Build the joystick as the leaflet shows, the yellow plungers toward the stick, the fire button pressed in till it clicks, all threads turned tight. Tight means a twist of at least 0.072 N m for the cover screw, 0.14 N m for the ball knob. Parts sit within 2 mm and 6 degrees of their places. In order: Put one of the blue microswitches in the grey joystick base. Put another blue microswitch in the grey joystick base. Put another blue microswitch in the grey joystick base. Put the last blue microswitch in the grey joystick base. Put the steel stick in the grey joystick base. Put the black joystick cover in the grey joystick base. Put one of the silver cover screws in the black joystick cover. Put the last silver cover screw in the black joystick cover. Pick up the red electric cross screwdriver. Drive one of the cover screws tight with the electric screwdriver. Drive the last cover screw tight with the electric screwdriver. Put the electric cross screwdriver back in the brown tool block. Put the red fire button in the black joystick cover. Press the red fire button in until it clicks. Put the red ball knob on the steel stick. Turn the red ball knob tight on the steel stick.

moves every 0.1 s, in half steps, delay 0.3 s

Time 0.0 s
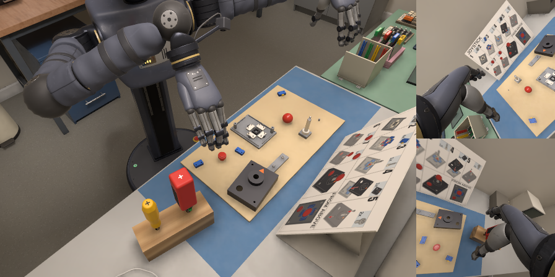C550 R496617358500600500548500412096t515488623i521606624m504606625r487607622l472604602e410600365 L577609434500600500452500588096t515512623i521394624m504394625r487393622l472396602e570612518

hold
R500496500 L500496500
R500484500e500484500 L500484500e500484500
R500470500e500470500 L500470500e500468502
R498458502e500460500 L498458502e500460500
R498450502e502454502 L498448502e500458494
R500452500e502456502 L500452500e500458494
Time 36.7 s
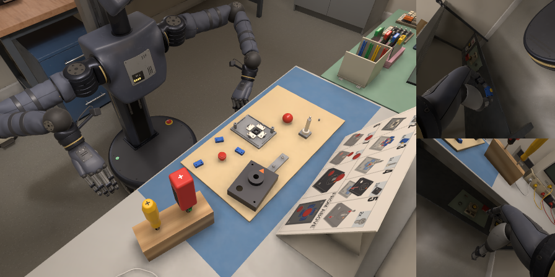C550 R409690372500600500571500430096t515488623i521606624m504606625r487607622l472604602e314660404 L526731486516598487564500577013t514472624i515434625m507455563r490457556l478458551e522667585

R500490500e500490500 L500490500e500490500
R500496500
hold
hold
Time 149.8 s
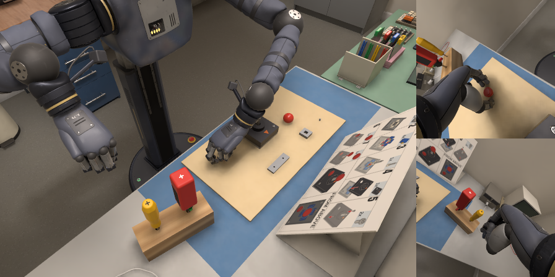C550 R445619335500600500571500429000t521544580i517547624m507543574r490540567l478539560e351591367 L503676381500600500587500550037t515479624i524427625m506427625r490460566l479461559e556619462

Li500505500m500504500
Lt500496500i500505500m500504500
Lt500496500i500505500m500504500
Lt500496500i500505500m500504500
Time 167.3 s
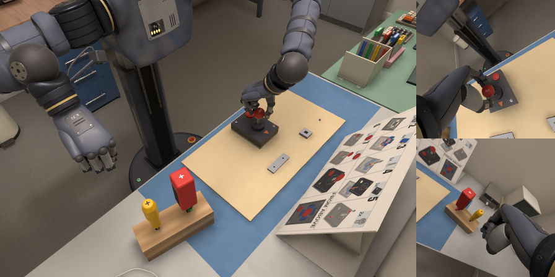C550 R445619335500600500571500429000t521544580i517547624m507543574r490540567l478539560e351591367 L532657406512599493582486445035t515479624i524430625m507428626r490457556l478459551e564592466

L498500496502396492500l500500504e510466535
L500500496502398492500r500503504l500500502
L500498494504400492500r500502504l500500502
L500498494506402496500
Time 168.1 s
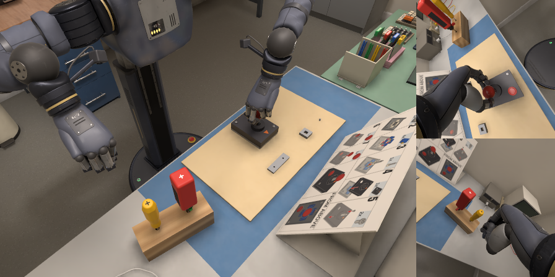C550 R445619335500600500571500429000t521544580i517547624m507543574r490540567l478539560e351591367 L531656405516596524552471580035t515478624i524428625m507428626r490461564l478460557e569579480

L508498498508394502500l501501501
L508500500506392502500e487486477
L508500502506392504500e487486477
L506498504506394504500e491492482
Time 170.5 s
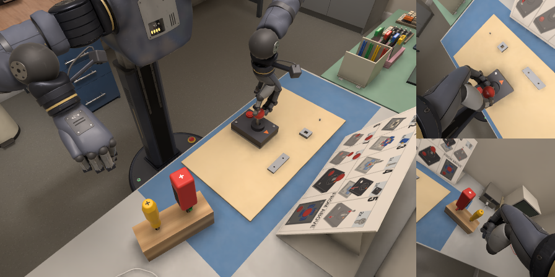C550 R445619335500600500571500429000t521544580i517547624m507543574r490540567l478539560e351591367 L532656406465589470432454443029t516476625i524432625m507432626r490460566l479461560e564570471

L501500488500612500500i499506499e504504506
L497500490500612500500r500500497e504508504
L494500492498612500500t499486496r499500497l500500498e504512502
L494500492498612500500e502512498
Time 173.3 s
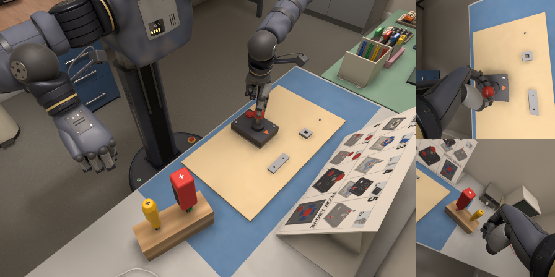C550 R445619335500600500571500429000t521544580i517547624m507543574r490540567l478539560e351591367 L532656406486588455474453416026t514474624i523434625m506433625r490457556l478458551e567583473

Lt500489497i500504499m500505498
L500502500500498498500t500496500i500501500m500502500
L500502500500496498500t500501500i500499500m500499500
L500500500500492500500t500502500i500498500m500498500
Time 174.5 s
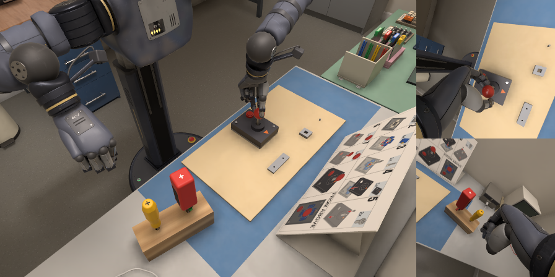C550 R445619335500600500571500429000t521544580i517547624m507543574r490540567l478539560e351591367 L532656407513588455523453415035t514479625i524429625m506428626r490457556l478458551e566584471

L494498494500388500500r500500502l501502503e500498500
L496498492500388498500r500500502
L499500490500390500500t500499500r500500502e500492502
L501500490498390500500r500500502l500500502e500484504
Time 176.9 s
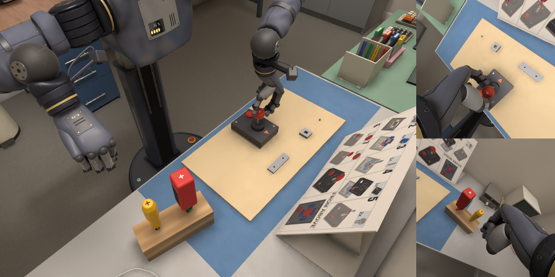C550 R445619335500600500571500429000t521544580i517547624m507543574r490540567l478539560e351591367 L533656406462588472429453448035t515478625i524429625m506428626r490460566l479461559e565571472

hold
Lt500495500i500504500m500505500
L500498500t500494500
L500498500500502500500t500494500i500505500m500505500
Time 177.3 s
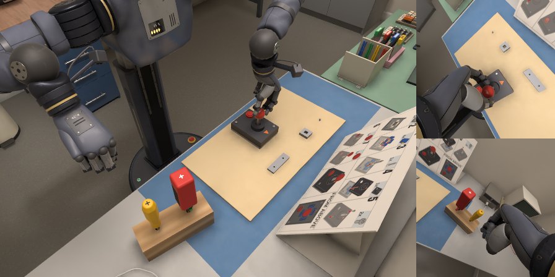C550 R445619335500600500571500429000t521544580i517547624m507543574r490540567l478539560e351591367 L532656406467588467437453438035t515478625i524429625m506428626r490460566l479461559e564571472

L500500500500504500500t500498499i500501500m500501499
L502500500500508500500t501493498i499502499m500504498
L502500498500516500500t501487497i499505499m500506498r500500497l500499498
L502500496500542500500t501484496i499507498m500508497l501500497
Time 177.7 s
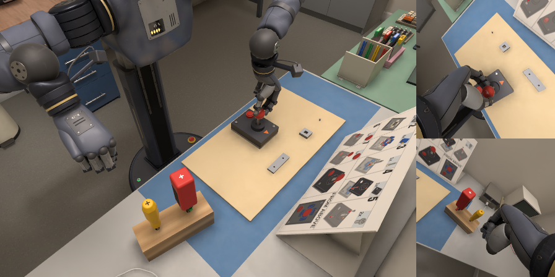C550 R445619335500600500571500429000t521544580i517547624m507543574r490540567l478539560e351591367 L532656406466588467437453439029t515475625i524432626m506431626r490460566l479461559e564571472

L504500494500572500500
L502500492500594500500i499508498r500500497l501500497e502502504
L501500490500606500500m500507498e502498504
L501500488500612500500r500500497l500500498e502504502
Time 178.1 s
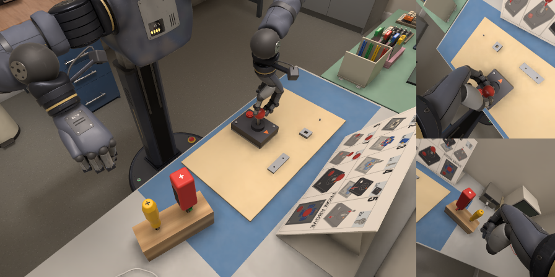C550 R445619335500600500571500429000t521544580i517547624m507543574r490540567l478539560e351591367 L533656406461588473427453450027t516474624i524431625m506432625r490460563l479461558e565571472

L499500490500612500500r500500497l500500498e502506502
L494500492498612500500
L492500492498612500500
L492500494500612500500t499486496r499499498l500499498e500512494
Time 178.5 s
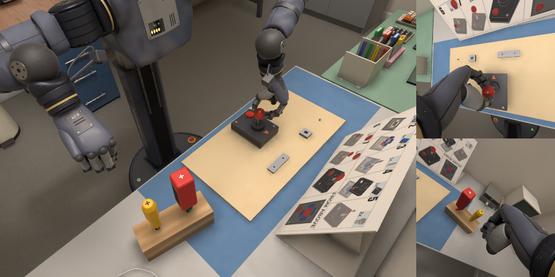C550 R445619335500600500571500429000t521544580i517547624m507543574r490540567l478539560e351591367 L533656405455588514416452525027t516474624i524432625m506432625r491460560l479461555e565572473

L490500496500612500500e500510494
L488500499498612500500e500516494
L488500501498612500500e500518494
L490500503498612500500r500498499l500499499e500518494
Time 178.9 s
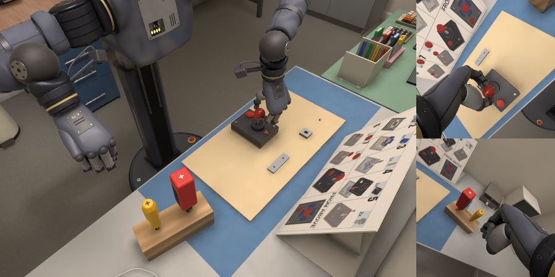C550 R445619335500600500571500429000t521544580i517547624m507543574r490540567l478539560e351591367 L532656405480588544464452580027t516474624i524432625m506432625r490459558l479460552e566575473

L492500506500612500500e499518490
L492500508500612500500e500518494
L494500508500612502500e498516492
L496500510500612502500e500514496
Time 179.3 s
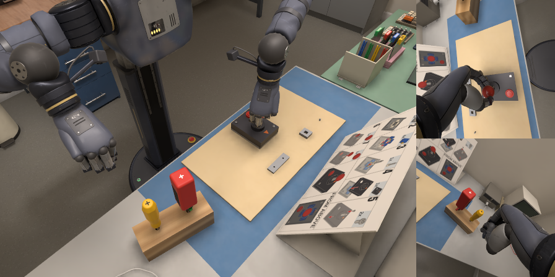C550 R445619335500600500571500429000t521544580i517547624m507543574r490540567l478539560e351591367 L531656405520588543537453580027t515474624i524432625m506432625r490458556l478459551e566578471

L498500510500612500500e500514496
L499500512500612500500e500508498
L501500512500612500500e498508496
L503500510500612500500e500504500
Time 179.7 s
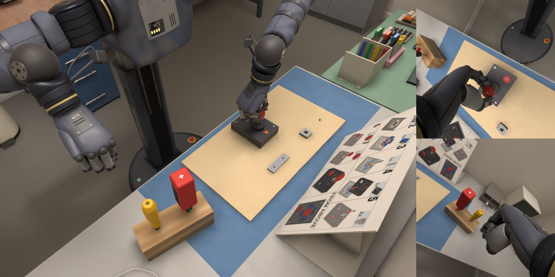C550 R445619335500600500571500429000t521544580i517547624m507543574r490540567l478539560e351591367 L531656406545588513585453524027t515474624i524432625m506432625r490457556l478459551e566582470

L508500508500612500500e500504500
L510500506500612500500e502500504
L510500504500612500500e502500504
L510500502502612500500e502500504
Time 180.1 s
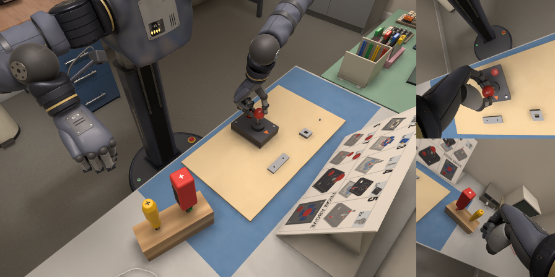C550 R445619335500600500571500429000t521544580i517547624m507543574r490540567l478539560e351591367 L531656406539588474574453452027t515474624i524432625m506432625r490457556l478459551e566583469

L510502501502610500500e504496508
L510502501500600500500e505496512
L508500498500584500500e504500508
L504500498500548500500e502500504
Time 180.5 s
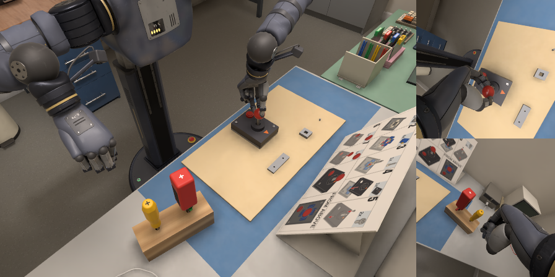C550 R445619335500600500571500429000t521544580i517547624m507543574r490540567l478539560e351591367 L532657407506588454512453412027t515474624i524432625m506432625r490457556l478459551e566584471

L500500500500516500500
L500500500
hold
Lt500489498i500505499m500505498l500499500
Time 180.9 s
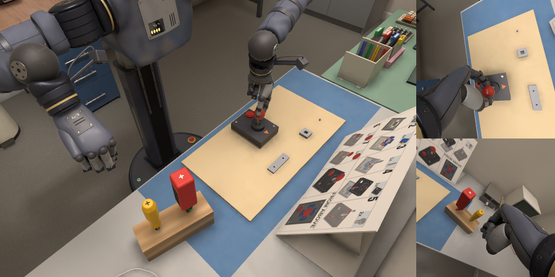C550 R445619335500600500571500429000t521544580i517547624m507543574r490540567l478539560e351591367 L532657407483588456468453418027t515474624i524432625m506432625r490457556l478459551e567583473

L500500500500498500500t500496500i500502500m500502500l500499500
L500500500500496500500t500501500i500499500m500499500l500501500
L498500500500492500500t500502500i500498500m500498500l500501500
L498502500500484500500t500503500i500496500m500496500
L496500502500458500500
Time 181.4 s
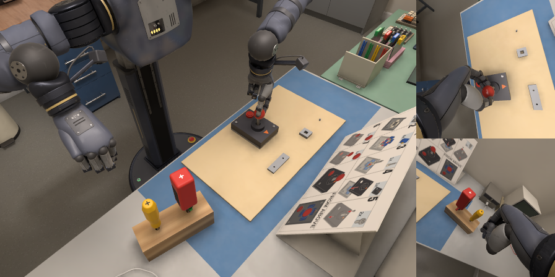C550 R445619335500600500571500429000t521544580i517547624m507543574r490540567l478539560e351591367 L532657407483588456468453418027t515474625i524432625m506432625r490457556l478458551e567583473

L494500502500428500500t500502500i500499500m500498500e496500492
L490500499500406500500r500502502l501501503
L490500498500394500500i499500500r500501504
L490500498500390500500i500499500l501501506e496500492
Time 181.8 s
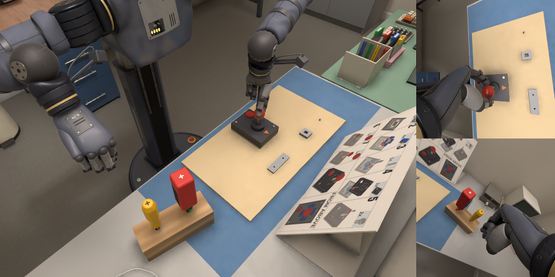C550 R445619335500600500571500429000t521544580i517547624m507543574r490540567l478539560e351591367 L532657407491588454483453413034t515477625i524428625m506428626r490457556l478459551e567584472

L490500496500388500500r500501506e495496490
L492498494500388500500e498500496
L494500492500388500500r500501505l500500502e500498500
L497500490500388500500r500500502l500500502e500496500
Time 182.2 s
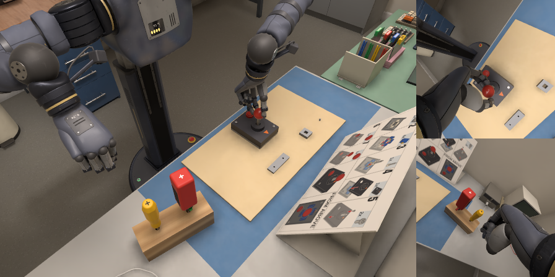C550 R445619335500600500571500429000t521544580i517547624m507543574r490540567l478539560e351591367 L531657406526588461549453426035t515478625i523428625m506428626r490459559l478461554e566584470

L499500490500390500500r500500502e500490502
L500500492498390500500e502490506
L504498490498388500500l501500501e503488510
L506498492500388500500e502484508
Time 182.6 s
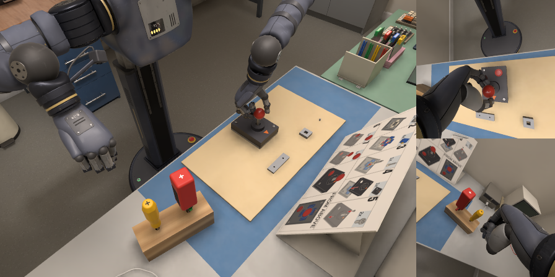C550 R445619335500600500571500429000t521544580i517547624m507543574r490540567l478539560e351591367 L531657406547588495588453489036t515478625i524427625m506428626r490460565l478461558e565584469

L506500494500388500500e502484508
L508500494500388500500
L510498495500388500500e501480510
L510500499500388500500e500478508
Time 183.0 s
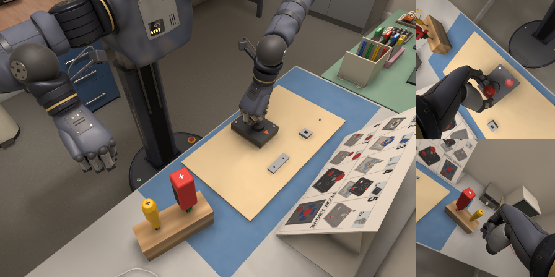C550 R445619335500600500571500429000t521544580i517547624m507543574r490540567l478539560e351591367 L531657405535588531566453559036t515478625i524427625m506428626r490460566l479461559e566581470

L510498501500388500500e500480508
L510500502500388500500e500482508
L510500504500388498500
L508500506500388498500
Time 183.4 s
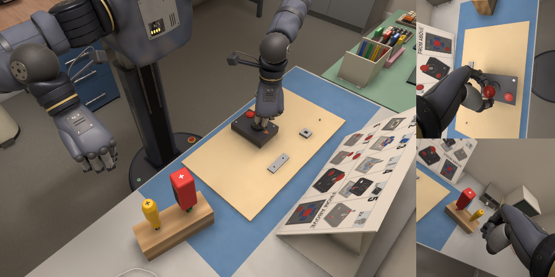C550 R445619335500600500571500429000t521544580i517547624m507543574r490540567l478539560e351591367 L532656405499588547498453588036t515478625i524427625m506428626r490460566l479461559e566577472

L506500508500388500500e498488502
L503500510500388500500e496486498
L501500510500388500500e496490496
L501500510500388500500e496494494
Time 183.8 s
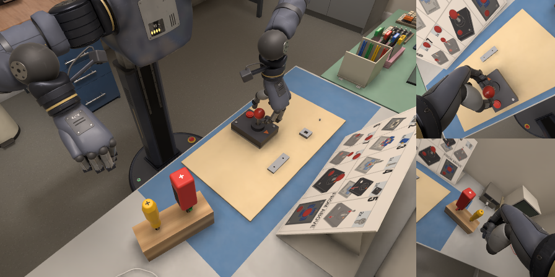C550 R445619335500600500571500429000t521544580i517547624m507543574r490540567l478539560e351591367 L533656405464588530432453556036t515478625i524427625m506428626r490460566l479461559e566574474

L499500510502390500500e495496490
L498500508500400500500e495496490
L496500506500416500500e495498490
L498500504500452500500
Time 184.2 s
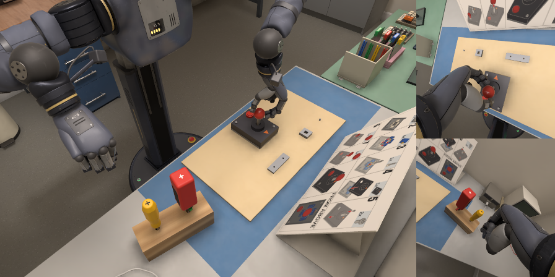C550 R445619335500600500571500429000t521544580i517547624m507543574r490540567l478539560e351591367 L533657406454588492413453485036t515478625i524427625m506428626r490460566l479461559e565571473

L500500502500484500500
hold
hold
Lt500495500i500504500m500505500
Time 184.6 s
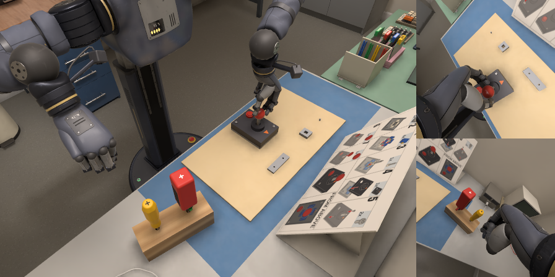C550 R445619335500600500571500429000t521544580i517547624m507543574r490540567l478539560e351591367 L532657406467588467436453439036t515478625i524427625m506428626r490460566l479461559e564571471

L500498500500502500500t500494500i500505500m500506500
Li500505500
L500500500500504500500t501500500i500505500m500501500
L500500500500508500500t500500499i500505500m500500499
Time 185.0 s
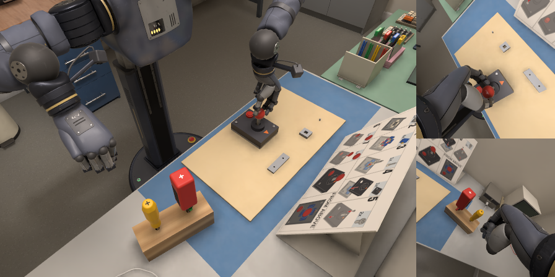C550 R445619335500600500571500429000t521544580i517547624m507543574r490540567l478539560e351591367 L533657406467588467437453438032t515476625i524429625m506430626r490460566l479461559e564571471

L500500500500516500500t500494499i499501500m500504499
L502500496500542500500t500487497i499502499m500506498r500500498l500500498
L502500492500572500500t500488498r500500497
L502502492500594500500t500489497i500504498l501500497e502502504
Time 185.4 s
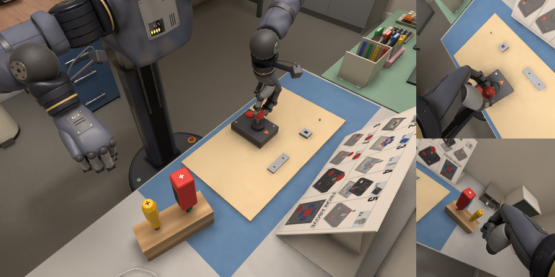C550 R445619335500600500571500429000t521544580i517547624m507543574r490540567l478539560e351591367 L533656406465588469434453441029t515476625i524434626m506432626r490460566l479461559e564571472

L502502490500606500500t500489498i500505499m500506498r500500497e504504506
L501502490500612500500t499488497r500500497l501499498e504504506
L497502490500612500500t499486497i499506499m500507498l500500498
L494502492500612500500t500485496r500500497l500500498
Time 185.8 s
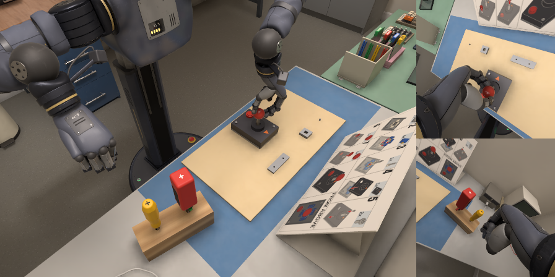C550 R445619335500600500571500429000t521544580i517547624m507543574r490540567l478539560e351591367 L533656406454588489414453478027t516474624i524433625m506433625r490460564l479461557e565571473

L492502492500612500500t500484496m500508497l500500498e502512498
L490502494500612500500r500499497l500499498e500508496
L490502498498612500500l500499498e500510496
L490502499498612500500
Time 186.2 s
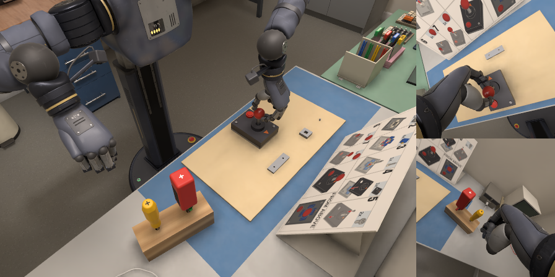C550 R445619335500600500571500429000t521544580i517547624m507543574r490540567l478539560e351591367 L532657405465588531433453558026t515474624i524433625m506433626r490460560l479460554e566574473

L490502501500612500500r500499498l500499498
L490502503500612500500
L490502505500612502500e500516494
L492502508500612502500r499499499e498512492
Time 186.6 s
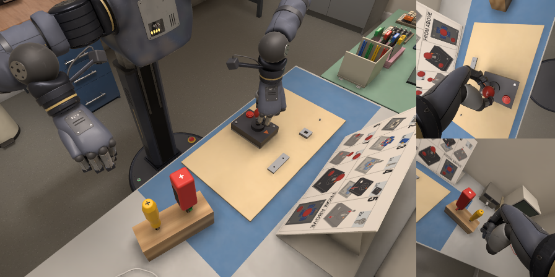C550 R445619335500600500571500429000t521544580i517547624m507543574r490540567l478539560e351591367 L532657405501588547500453588026t515474624i524433625m506433625r490459558l479459552e566576472

L494502510500612500500e498516492
L496502510500612500500e500516496
L497502512500612500500e498514494
L499502512502612500500e498512494
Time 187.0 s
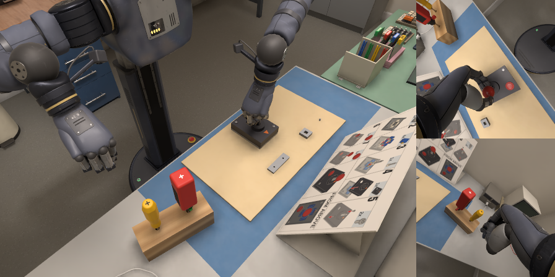C550 R445619335500600500571500429000t521544580i517547624m507543574r490540567l478539560e351591367 L531657405536588530567453558026t515474624i524433625m506433625r490458556l478459551e566580470

L501502512502612502500e500510498
L503502510502614502500e502506502
L507502510500614500500e500504500
L510502508500612500500e502502504
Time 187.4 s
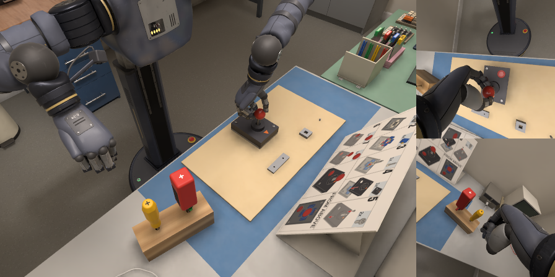C550 R445619335500600500571500429000t521544580i517547624m507543574r490540567l478539560e351591367 L531657406548588498588452497026t515474624i524433625m506433625r490458556l478459551e565583469

L510502506502612500500t499485496r500499500e502502504
L510502504502612500500e502500504
L512502503500610500500e504500508
L510502501500600498500e504498508
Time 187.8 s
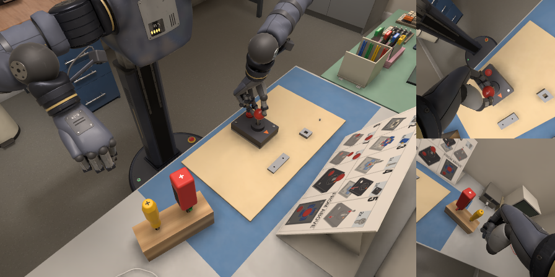C550 R445619335500600500571500429000t521544580i517547624m507543574r490540567l478539560e351591367 L531657406524588459547453426026t515474624i524433625m506433625r490458556l478459551e566584470

L508502498500584498500e502496506
L506502498502548500500
L502502500502516500500
hold
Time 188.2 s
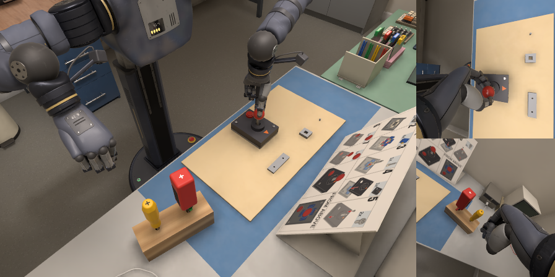C550 R445619335500600500571500429000t521544580i517547624m507543574r490540567l478539560e351591367 L532657407489588454480452414026t515474624i524433625m506433625r490457556l478459551e567583472

hold
Lt499488497i500504499m500505498
L500502500500496500500t500496499i500501499m500502499
L500502500500492500500t500501500i500499500m500499500
L498500500500482498500t500502500i500498500m500498500
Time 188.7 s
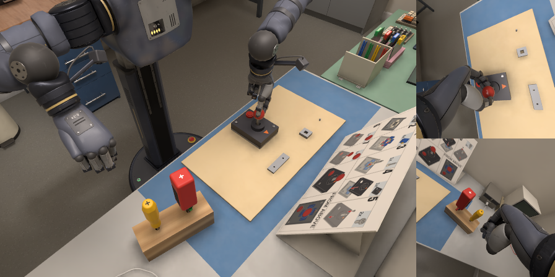C550 R445619335500600500571500429000t521544580i517547624m507543574r490540567l478539560e351591367 L532657407482588456468453418026t515474624i524433625m506433625r490457556l478459551e567583473

L496500502500456498500t500503500i500496500m500497500
L492500502500426500500m500497500
L490500499500406500500e495500488
L490500498500394500500e495500488
